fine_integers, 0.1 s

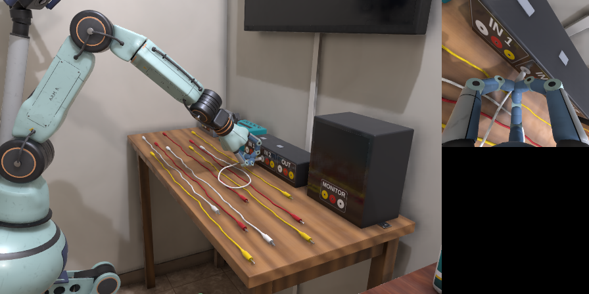R 623 -118 36, 66 2 -75, 20 -97 16, 0, tips 0 -9 133, 5 3 131, -7 7 134. Base. Camera 45 -1046 436, 42 85 -31, 90 -44 1
62260,-11757,3597,28453,3824,10780,23,0,-901,13291,484,278,13072,-713,666,13420,0,0,0

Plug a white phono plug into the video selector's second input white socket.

61968,-11761,3518,28445,3818,10790,1189,0,846,11891,-1368,-824,11270,1436,-836,11070,12,3,0
